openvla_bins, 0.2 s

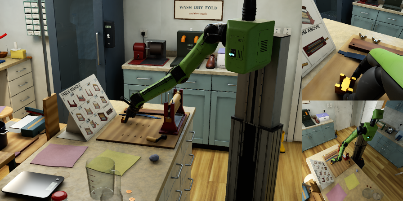R -150 119 2226, -40 83 38, 18 -33 93, 14, tips 16 26 124, 16 68 125, 7 43 71, -10 40 62. Base. Camera 889, -1 -94 -34

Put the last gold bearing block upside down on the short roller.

127 127 128 128 128 128 1 128 128 128 128 128 128 128 128 128 128 128 128 128 128 128
